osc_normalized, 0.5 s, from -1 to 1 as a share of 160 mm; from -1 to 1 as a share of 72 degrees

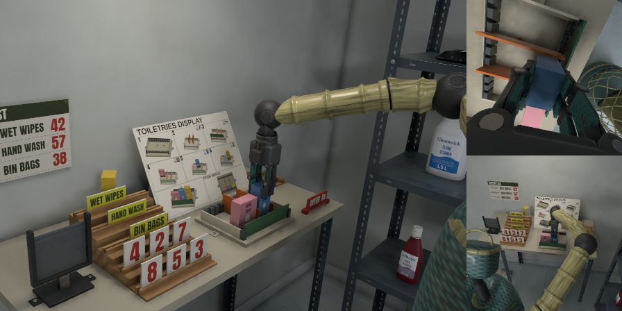R 792 178 125, 0 0 -100, -84 -54 0, 35. Base. Camera -384 630 659, 90 -27 -33, -26 -96 7

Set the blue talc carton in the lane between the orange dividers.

[-0.004, 0.002, -0.006, 0.000, 0.000, 0.000, -0.17, 0.000, 0.000, 0.000]
